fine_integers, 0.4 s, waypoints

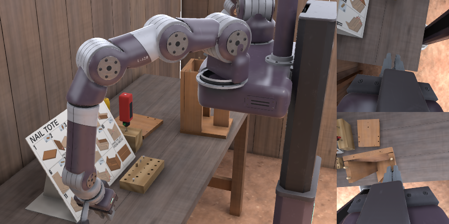R 309 -544 1068, 43 3 -90, 7 -100 0, 6. L 314 369 889, 1 -52 -85, -100 0 -1, 13. Base. Camera -205 1259 1663, 33 -85 -42, -93 -36 0
30889,-54448,106839,-30483,-1015,-6973,621,31441,36889,88893,19146,-19218,5500,1255,0,0,0

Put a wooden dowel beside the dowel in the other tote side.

30865,-54362,106454,-30477,-1022,-6958,22,31439,36892,88888,19141,-19213,5511,1255,-4,-18,-1
